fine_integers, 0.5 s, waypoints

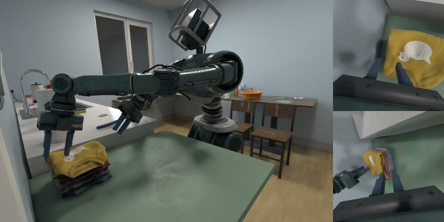R 504 112 961, 68 37 -64, -56 -31 -77, 19. L 697 243 962, 27 11 -96, -88 -38 -29, 42. Base. Camera 540 793 1182, -35 -91 -23, -93 37 -5
50405,11215,96088,-20036,11847,-5626,1945,69735,24329,96249,-24177,15844,-2405,4213,0,0,0

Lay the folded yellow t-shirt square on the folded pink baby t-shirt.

50405,11212,96087,-20036,11848,-5627,1945,65389,25193,102003,-24793,15720,-1971,4213,2,0,1
